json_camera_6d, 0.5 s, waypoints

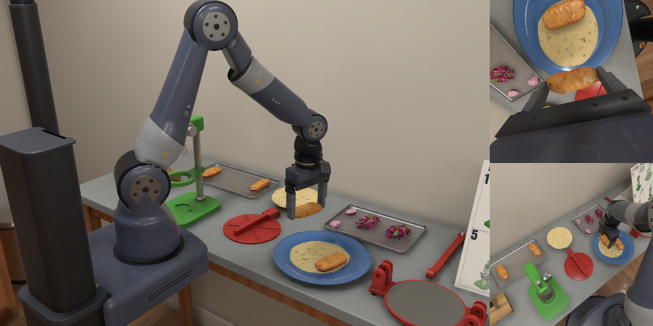R 158 116 1242, 2 93 38, -80 24 -55, 94. Base. Camera 690, -2 -93 -37
{"arm": {"position": [0.158, 0.116, 1.242], "rotation": [0.601, 0.290, -0.745, -0.799, 0.239, -0.551], "gripper": 0.094}, "base": [0.000, 0.000, 0.000]}

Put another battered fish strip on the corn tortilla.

{"arm": {"position": [0.188, 0.212, 1.222], "rotation": [0.577, 0.297, -0.761, -0.817, 0.230, -0.529], "gripper": 0.092}, "base": [0.000, 0.000, 0.000]}
